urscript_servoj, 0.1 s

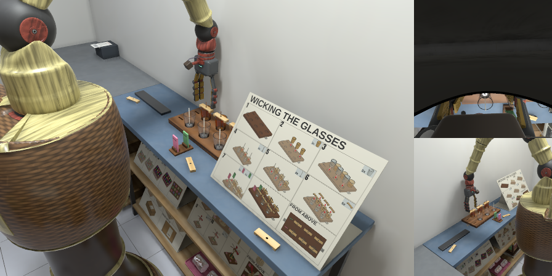R joints 8 30 39 82 0 29 8, 602 -80 104, 0 0 -100, -27 -96 0, 81. Torso joints 363. Camera -273 -730 666, 66 49 -57, 60 -80 1
servoj([0.1407, 0.5276, 0.6838, 1.4274, 0.0040, 0.4999, 0.1322])
rq_move(98)
set_torso([0.363])

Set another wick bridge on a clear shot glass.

servoj([0.0835, 0.4735, 0.6811, 1.4675, 0.0037, 0.5183, 0.1718])
rq_move(92)
